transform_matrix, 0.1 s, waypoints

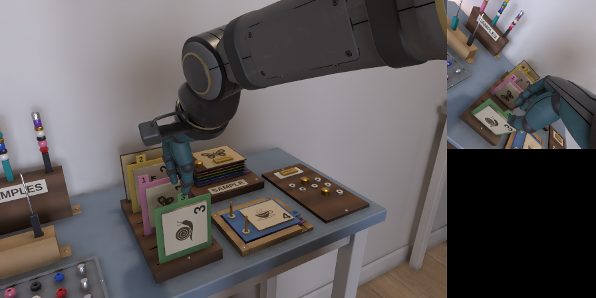R 445 85 159, 3 0 -100, 99 -10 4, 20, tips 13 23 104, 18 55 105, 4 56 105. Base. Camera 48 268 399, 77 -50 -40, -55 -84 -2
matrix: 0.097 0.995 0.035 0.445 0.995 -0.097 -0.004 0.085 0.000 0.035 -0.999 0.159; gripper: 0.020; thumb: 0.013 0.023 0.104; index: 0.018 0.055 0.105; middle: 0.004 0.056 0.105
base: 0.000 0.000 0.000

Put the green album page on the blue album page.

matrix: 0.092 0.995 0.032 0.447 0.996 -0.092 -0.005 0.085 -0.002 0.032 -0.999 0.120; index: 0.017 0.055 0.105; middle: 0.004 0.055 0.105
base: 0.000 -0.001 0.000
